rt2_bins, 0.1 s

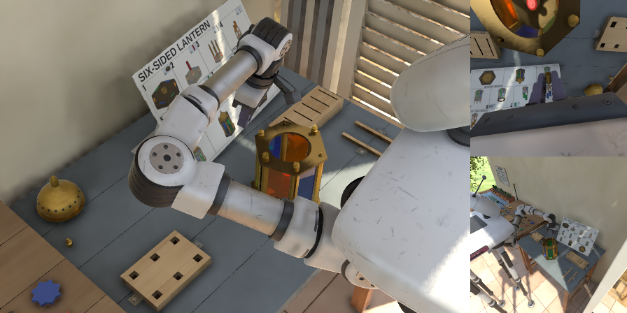R 635 -190 233, 20 5 -98, -23 97 0, 12. Base. Camera 74 600 1123, 41 -56 -72, -80 -60 1

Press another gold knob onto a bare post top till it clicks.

0 118 114 129 128 128 128 254 128 128 128
